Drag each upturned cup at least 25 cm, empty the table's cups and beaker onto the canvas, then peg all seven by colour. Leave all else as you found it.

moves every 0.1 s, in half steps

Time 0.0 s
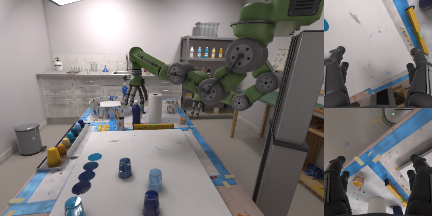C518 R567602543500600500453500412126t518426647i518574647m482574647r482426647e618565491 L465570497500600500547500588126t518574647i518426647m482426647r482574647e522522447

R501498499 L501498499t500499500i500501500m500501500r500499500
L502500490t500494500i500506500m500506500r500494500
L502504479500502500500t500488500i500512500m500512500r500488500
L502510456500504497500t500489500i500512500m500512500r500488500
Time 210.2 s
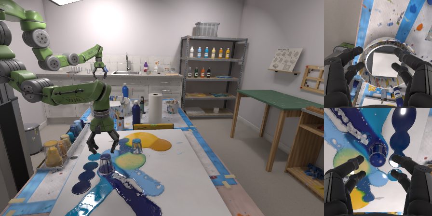C518 R441603417501600500401501487054t518465647i518535647m482535647r482465646e366545438 L356564669500600500592500540061t518539647i518462647m482462647r482539647e323520602

R499546499t500504499i500494499m500494499r500506499
R499554499t500501500i500499500m500499500r500501500
R500552497500500500500
R500538497
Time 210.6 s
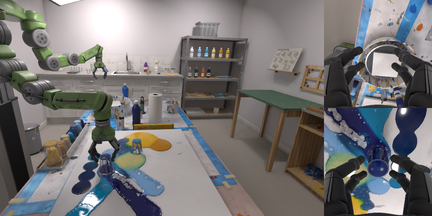C518 R441614417500600500401500487050t518467647i518533647m482533647r482467646e367547437 L356564669500600500592500540061t518539647i518462647m482462647r482539647e323520602

R497524497500500500500
R496510498
hold
R497500500
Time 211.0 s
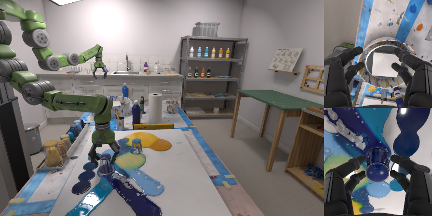C518 R441616417500600500401500487051t518467647i518533647m482533647r482467646e367547437 L356564669500600500592500540061t518539647i518462647m482462647r482539647e323520602

hold
Rt500503500i500497500m500497500r500502500
Rt500505500i500495500m500495500r500504500
Rt500505500i500495500m500495500r500504500
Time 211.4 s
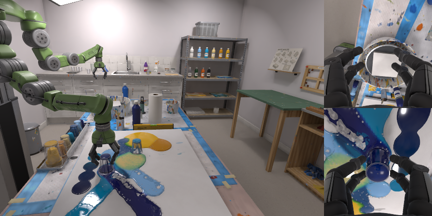C518 R441616417500600500401500487044t518470647i518531647m482530647r482469646e367547437 L356564669500600500592500540061t518539647i518462647m482462647r482539647e323520602

Rt500505500i500494500m500495500r500505500
Rt500505500i500494500m500495500r500504500
Rt500505500i500494500m500495500r500504500
Rt500502500i500494500m500498500r500504500
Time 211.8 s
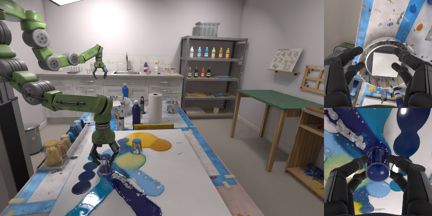C518 R441616417500600500401500487035t518475647i518525647m482526647r482473646e367547437 L356564669500600500592500540061t518539647i518462647m482462647r482539647e323520602

Rt500500499i500499500m500500499r500504501
Rt500504498i500495498m500494498r500504499
Rt500509498i500490497m500489497r500509498
R499498499t500511497i500485495m500484496r500513496
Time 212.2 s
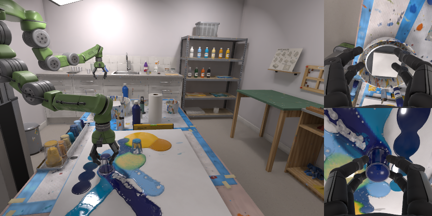C518 R441616417500600500401500487032t519476646i518524647m482525646r482474647e367547437 L356564669500600500592500540061t518539647i518462647m482462647r482539647e323520602

R499492499m500486496
R499482499
R499470501
R496460510r500512496
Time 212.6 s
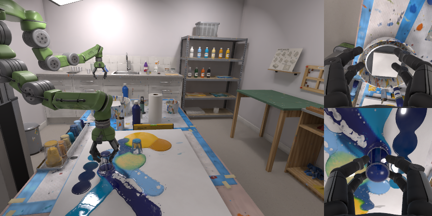C518 R441611417500600500401500487031t519476646i518523646m482524646r482475646e366547437 L356564669500600500592500540061t518539647i518462647m482462647r482539647e323520602

R485464534
R475474560
R465486585
R459494602
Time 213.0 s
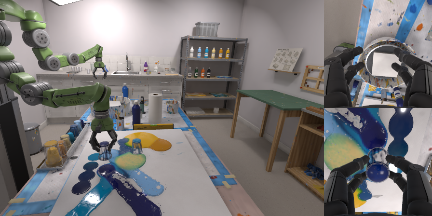C518 R436607431501600500401501487031t519476646i518523646m482524646r482475646e361550443 L356564669500600500592500540061t518539647i518462647m482462647r482539647e323520602

R456498611
R458498612
R458498609
R458500609
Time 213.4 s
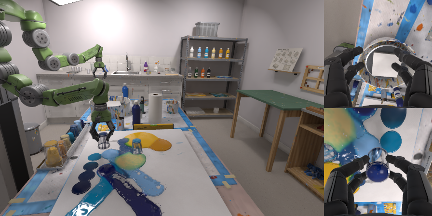C518 R427606454501600499401500487031t519476646i518523646m482524646r482475646e351554452 L356564670500600500592500540061t518539647i518462647m482462647r482539647e323520602

R456500611
R458498609
R456498608
R455498609
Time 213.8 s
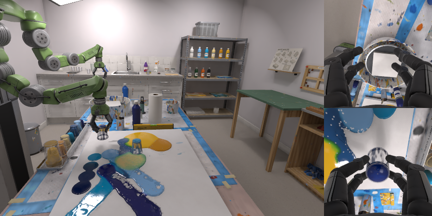C518 R418606477500600499401500487031t519476646i518523646m482524646r482475646e345557459 L356564669500600500592500540061t518539647i518462647m482462647r482539647e323520602

R456498611
R458498609
R458498609501500501500
R456498611
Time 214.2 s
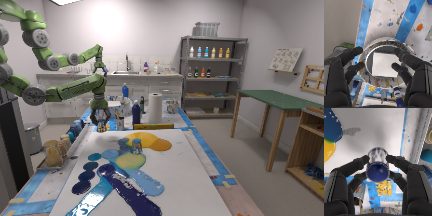C518 R410606500500600499401500487031t519476646i518523646m482524646r482475646e342557465 L356564669500600500592500540061t518539647i518462647m482462647r482539647e323520602

R456498611
R456498608
R458496609
R458496609
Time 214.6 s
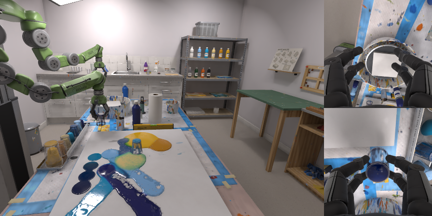C518 R401606524500600499401500487031t519476646i518523646m482524646r482475646e342556474 L356564669500600500592500540061t518539647i518462647m482462647r482539647e324520602

R456496611
R456498608
R458496604
R462496594
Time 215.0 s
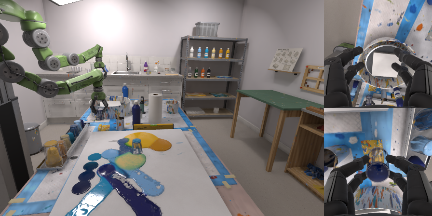C518 R392606546500600499401500487031t519476646i518523646m482524646r482475646e343553486 L356564670500600500592500540061t518539647i518462647m482462647r482539647e323520602

R471496571
R482498545
R491498520
hold
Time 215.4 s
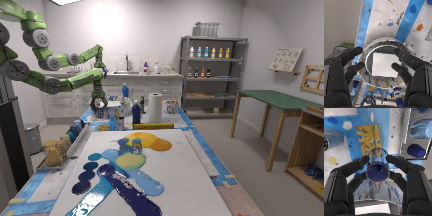C518 R389605555500600499401500487031t519476646i518523646m482524646r482475646e344550493 L356564670500600500592500540061t518539647i518462647m482462647r482539647e323520602

hold
hold
hold
hold
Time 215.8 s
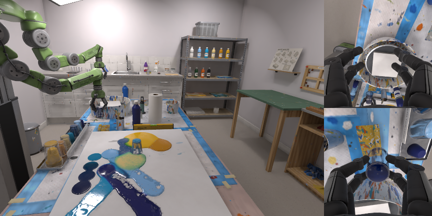C518 R389605555500600500401500487031t519476646i518523646m482524646r482475646e344551493 L356564669500600500592500540061t518539647i518462647m482462647r482539647e323520602

hold
R499496496
hold
hold
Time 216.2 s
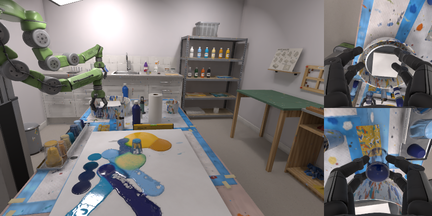C518 R389605555500600500401500487031t519476646i518523646m482524646r482475646e344551492 L356564670500600500592500540061t518539647i518462647m482462647r482539647e323520602

hold
R486500497
R469502496
R442502492
